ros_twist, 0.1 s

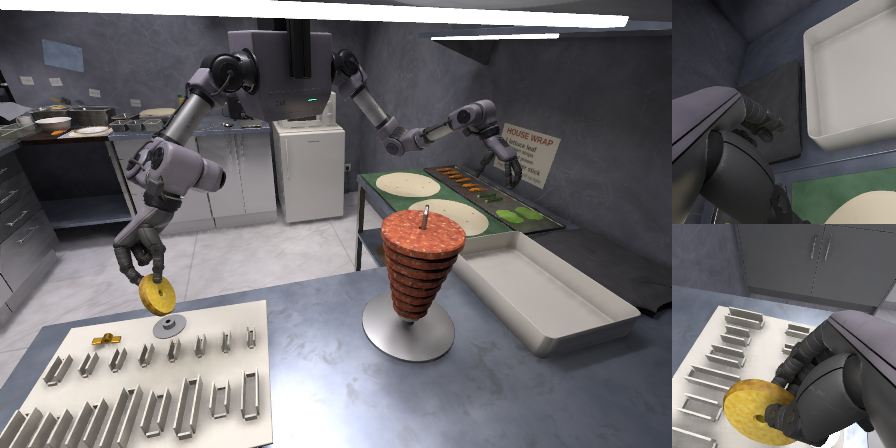R 443 -575 203, 52 -5 -86, -48 -84 -24, 8, tips 15 34 124, 21 58 125, 5 57 125, -12 42 56, -28 39 51. L 592 424 207, 0 0 -100, -100 0 0, 96, tips 15 12 123, 26 -105 124, 5 -106 125, -16 -106 122, -40 -102 103. Base. Camera 1020 -592 590, -67 55 -50, 63 78 1

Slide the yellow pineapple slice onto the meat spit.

right_twist: {linear: {x: 0.116, y: 0.200, z: 0.074}, angular: {x: 0.52, y: -0.30, z: 0.19}}
right_gripper: {position: 0.000}
right_thumb: {thumb_x: 0.000, thumb_y: 0.000, thumb_z: 0.000}
right_index: {index_x: 0.000, index_y: 0.000, index_z: 0.000}
right_middle: {middle_x: 0.000, middle_y: 0.000, middle_z: 0.000}
right_ring: {ring_x: 0.000, ring_y: 0.000, ring_z: 0.000}
right_little: {little_x: 0.000, little_y: 0.000, little_z: 0.000}
left_twist: {linear: {x: 0.000, y: 0.000, z: 0.000}, angular: {x: 0.00, y: 0.00, z: 0.00}}
left_gripper: {position: 0.096}
left_thumb: {thumb_x: 0.000, thumb_y: 0.000, thumb_z: 0.000}
left_index: {index_x: 0.000, index_y: 0.000, index_z: 0.000}
left_middle: {middle_x: 0.000, middle_y: 0.000, middle_z: 0.000}
left_ring: {ring_x: 0.000, ring_y: 0.000, ring_z: 0.000}
left_little: {little_x: 0.000, little_y: 0.000, little_z: 0.000}
cmd_vel: {linear: {x: 0.000, y: 0.000}, angular: {z: 0.00}}
